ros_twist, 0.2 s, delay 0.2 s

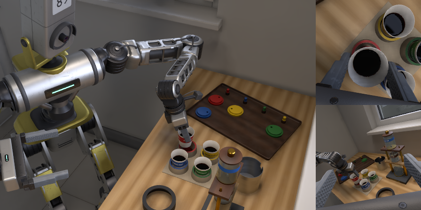R 434 -141 389, 23 97 -7, 96 -24 -14, 110. L 328 336 101, 16 28 -95, 86 -51 0, 58. Base. Camera 1036 -279 1025, -62 43 -65, 57 82 0

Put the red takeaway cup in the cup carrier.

right_twist: {linear: {x: 0.000, y: 0.000, z: 0.000}, angular: {x: 0.00, y: 0.00, z: 0.00}}
right_gripper: {position: 0.110}
left_twist: {linear: {x: 0.004, y: 0.002, z: -0.079}, angular: {x: 0.00, y: 0.00, z: 0.00}}
left_gripper: {position: 0.055}
cmd_vel: {linear: {x: 0.000, y: 0.000}, angular: {z: 0.00}}
